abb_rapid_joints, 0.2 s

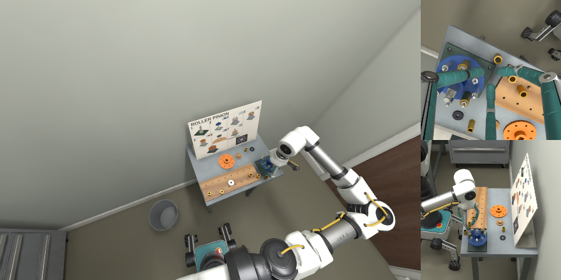R joints 75 87 -52 114 -87 103 113, 419 -408 888, 0 -1 -100, -6 100 -1, 25, tips 0 -19 200, 16 9 200, -16 9 200. Torso joints 217. Base. Camera 195 -27 1723, 50 -12 -86, -24 -97 -1
MoveAbsJ [75.4,87.1,-52.1,113.5,-86.6,102.8,113.0], vmax, fine, tool0;
g_MoveTo 24.9;
Set_thumb [0.0,-19.3,199.7];
Set_index [16.2,9.2,199.6];
Set_middle [-16.2,9.2,199.9];
Set_torso [217.3];
Set_base [0.0,0.0,0.0];

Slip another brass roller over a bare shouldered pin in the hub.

MoveAbsJ [71.6,91.7,-54.7,117.7,-86.4,95.6,111.0], vmax, fine, tool0;
g_MoveTo 24.6;
Set_thumb [0.0,-18.8,199.7];
Set_index [16.3,9.2,199.5];
Set_middle [-16.3,9.2,199.8];
Set_base [-0.1,0.0,0.0];
